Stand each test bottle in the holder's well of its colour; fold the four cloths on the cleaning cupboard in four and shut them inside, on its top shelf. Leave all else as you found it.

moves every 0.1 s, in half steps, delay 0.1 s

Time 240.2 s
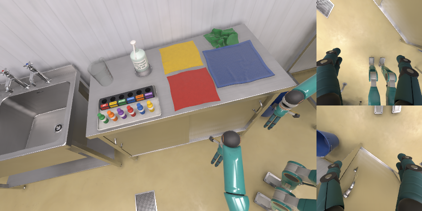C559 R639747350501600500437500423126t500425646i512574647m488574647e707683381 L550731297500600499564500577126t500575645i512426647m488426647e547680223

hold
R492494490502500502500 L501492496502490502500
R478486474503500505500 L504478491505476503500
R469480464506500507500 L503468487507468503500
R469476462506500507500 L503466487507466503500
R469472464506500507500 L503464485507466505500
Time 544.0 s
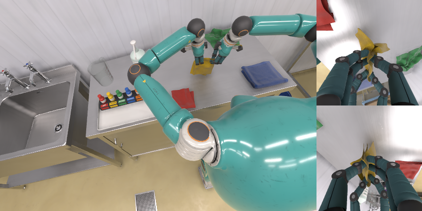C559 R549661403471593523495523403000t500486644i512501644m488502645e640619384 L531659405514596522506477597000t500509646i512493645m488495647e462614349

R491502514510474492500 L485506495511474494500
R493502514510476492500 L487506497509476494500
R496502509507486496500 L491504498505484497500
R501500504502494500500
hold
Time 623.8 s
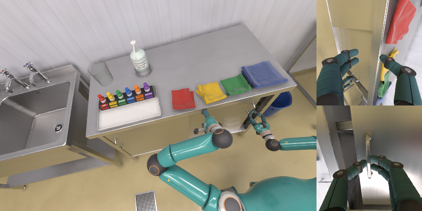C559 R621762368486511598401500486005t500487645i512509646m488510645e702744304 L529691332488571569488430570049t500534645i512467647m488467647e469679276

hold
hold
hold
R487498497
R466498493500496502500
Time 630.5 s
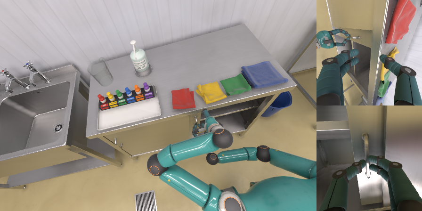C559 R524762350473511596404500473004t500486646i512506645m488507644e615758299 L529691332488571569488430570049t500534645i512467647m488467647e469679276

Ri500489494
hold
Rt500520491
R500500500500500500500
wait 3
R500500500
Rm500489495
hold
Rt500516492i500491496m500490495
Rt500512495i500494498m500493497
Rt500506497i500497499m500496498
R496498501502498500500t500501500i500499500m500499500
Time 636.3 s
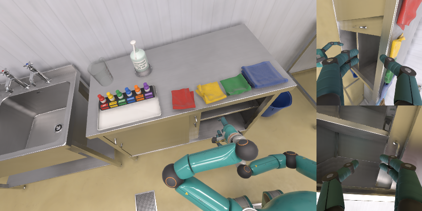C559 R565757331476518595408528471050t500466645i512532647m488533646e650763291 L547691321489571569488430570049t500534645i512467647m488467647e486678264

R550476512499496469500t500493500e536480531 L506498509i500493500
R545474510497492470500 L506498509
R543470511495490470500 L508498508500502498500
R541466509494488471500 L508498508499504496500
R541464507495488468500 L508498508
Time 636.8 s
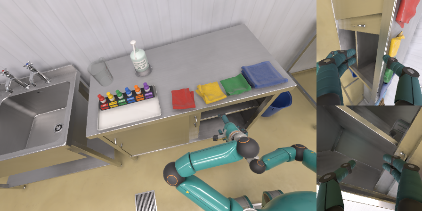C559 R579750334476527593423553465064t500459645i512540647m488540646e661757299 L548690323490571570488430570064t500541645i512460647m488460647e487677266

R538462506495488468500 L508498510502502498500
R534458507495490468500 L511498512502502498500
R530456506494490471500 L511498512499502496500
R528452506494488471500 L511498512499504496500
R526450509495488470500 L513498513
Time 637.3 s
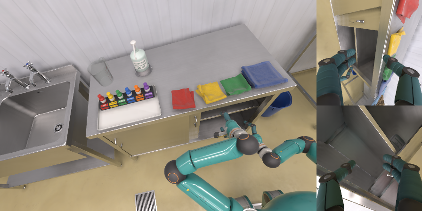C559 R589740335475539589445570454065t500459645i512540647m488540646e667747308 L551690326493571570488430570064t500541645i512460647m488460647e488678268

R521448512495488470500t500496500i500504500m500504500e505432540 L515498513500502498500t500504500i500496500m500496500
R517442513494486471500t500492500i500508500m500508500e513396550 L516498515499502496500t500508500i500492500m500492500
R515436513492484473500t500493500e519388547 L516498517501504496500m500493500
R513422513491482477500e525382538 L523498520501504496500
R509408514489478480500e529370528 L528498523499506496500
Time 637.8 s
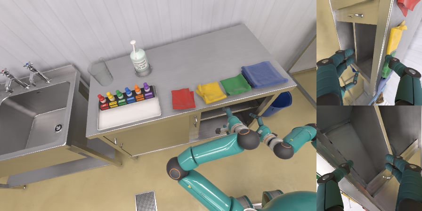C559 R594725338476551583473578444077t500452645i512546647m488546647e670726319 L555689330498572570487431571077t500547646i512454647m488454647e491678271

R507396513487476480500e534358517 L532494524501506494500
R505396513487476480500e535356502 L535496527501504494500
R505404515487478480500e535374492 L537496531501504494500
R506418519487478480500t500497500i500503500m500503500e528398486 L539498537501506496500t500503500i500497500m500497500
R502440528489482486500e518436488 L537498545499504496500
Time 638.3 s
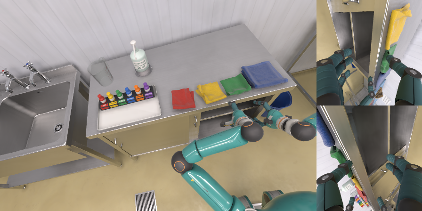C559 R596699342471564571500574433080t500451645i512548647m488548646e679689322 L564688337504572569487432572080t500549645i512452647m488452647e497679278

R497462544490488492500m500502500e503476495 L532500554497502497500t500502500
R485480571491494496500e486494501 L528500570
R473488584493498497500 L522502579
R482494557 L512500553500500500500
hold
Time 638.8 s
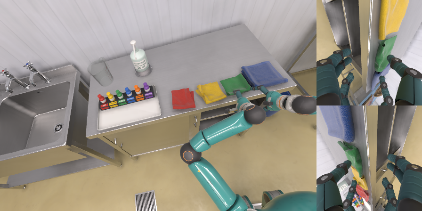C559 R594688356470573562513567427085t500448645i512550647m488550646e678680321 L573688353507573568487433573085t500551646i512450647m488450647e507680287

R500500500500500500500 L500498500
hold
hold
hold
hold
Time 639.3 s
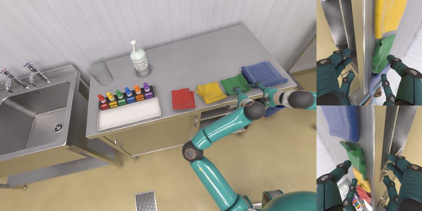C559 R593688359470573561513567427085t500448645i512550647m488550646e677680321 L574689356507573568487433573085t500551646i512450647m488450647e508680288

R494510511 L498508509
R491522523 L496520519
R491528523 L496526521
R495528515 L497528515500502500500
R497528507502500502500 L497530507
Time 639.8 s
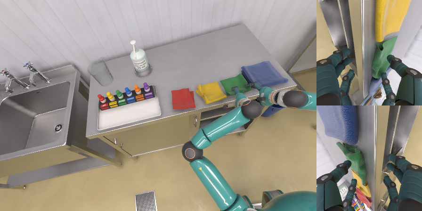C559 R592693363470573561513567426085t500448645i512550647m488550646e676683321 L573693359507573568487433573085t500551646i512450647m488450647e508682289

R498530502 L498530502
R500520500 L500518500
hold
L500500500
hold
hold
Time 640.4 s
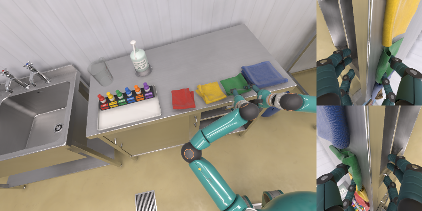C559 R591698363470572562512567427085t500448645i512550647m488550646e677686322 L573697360508573568488433573085t500551646i512450647m488450647e507685288

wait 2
R500502500 L500502498
R500504500 L502504498
R500504498
R500504498 L500504500
R500504498 L500504500
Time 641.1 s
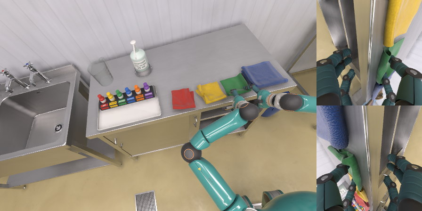C559 R591698363470572562512567427085t500448645i512550647m488550646e677686322 L573698359508573568488433573085t500551646i512450647m488450647e507685288

R500504500 L500504500
R500504500 L502504500
R500504498t500504500i500499500m500498500 L502504498t500496500i500502500m500502500
R499502494502500500500t500508500i500496500m500495500 L501502494502500500500t500493500i500505500m500504500
R500502492504500501500t500502500i500499500m500499500 L501500494504500499500t500498500i500501500m500501500
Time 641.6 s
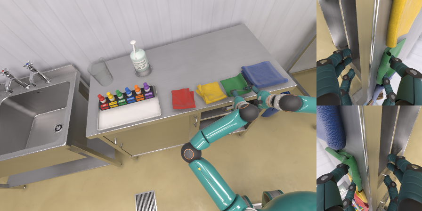C559 R591699363470572562512568427083t500450645i512550647m488550646e677687322 L573699359508573568488433573083t500550645i512450647m488450647e507686288

R501500494504500501500t500508500i500495500m500494500 L501500494504500501500t500492500i500506500m500506500
R503500495506500501500t500501500i500497500m500496500 L503500493507500503500t500499500i500503500m500503500
R501500494508500500500t500502500i500496500 L503500493509500502500t500498500i500504500m500504500
R501502494509500502500t500501500i500495500m500497500 L501500496508500500500t500499500i500504500m500504500
R501500496509500502500t500503500 L501500496508500500500t500497500
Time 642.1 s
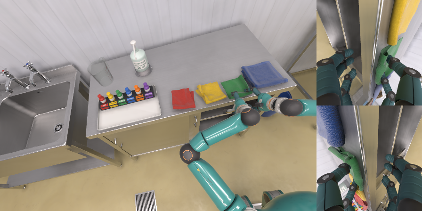C559 R591699361469568566512572432074t500454645i512545647m488544646e678688322 L574699357507568573489428569073t500546646i512456647m488455647e505687287

R503500495509500502500t500503500i500495500m500496500 L501500494509500502500i500504500m500505500
R501500494511500502500t500505500 L501500494511500502500t500495500i500503500
R501500494511500502500t500505500i500495500m500495500 L501500494511500502500t500495500i500505500m500505500
R501500494511500502500t500505500 L501500496511500504500t500495500
R501500494513500503500t500505500i500495500m500495500 L501500496513500503500t500495500i500505500m500505500
